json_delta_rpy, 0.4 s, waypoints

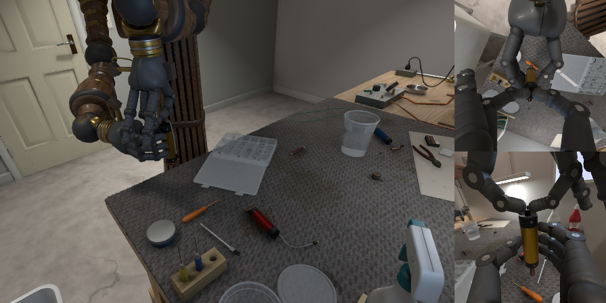R 715 88 248, 39 92 0, 92 -39 0, 22, tips 0 -20 144, 23 19 146, 0 19 146, -23 19 146. L 717 86 297, -1 1 -100, -93 37 1, 2, tips 0 13 129, 23 -93 137, 0 -7 130, -23 -91 139. Camera 1251 217 543, -85 2 -53, 5 100 -4

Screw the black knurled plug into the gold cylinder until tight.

{"right": {"position": {"x": 0.0, "y": 0.5, "z": 0.6}, "rotation": {"roll": 0.0, "pitch": -0.1, "yaw": 0.1}, "grip": 0.05, "thumb": {"thumb_x": 0.0, "thumb_y": 31.0, "thumb_z": -15.8}, "index": {"index_x": 0.0, "index_y": -17.2, "index_z": -6.5}, "middle": {"middle_x": 0.0, "middle_y": -17.2, "middle_z": -6.1}, "ring": {"ring_x": 0.0, "ring_y": -16.7, "ring_z": -6.4}}, "left": {"position": {"x": -2.0, "y": 0.1, "z": 0.0}, "rotation": {"roll": 0.0, "pitch": 0.1, "yaw": -43.2}, "grip": 0.00, "thumb": {"thumb_x": 0.0, "thumb_y": -13.0, "thumb_z": -7.8}, "index": {"index_x": 0.0, "index_y": 7.3, "index_z": 4.5}, "middle": {"middle_x": 0.0, "middle_y": 18.1, "middle_z": -13.0}, "ring": {"ring_x": 0.0, "ring_y": 6.3, "ring_z": 3.5}}}
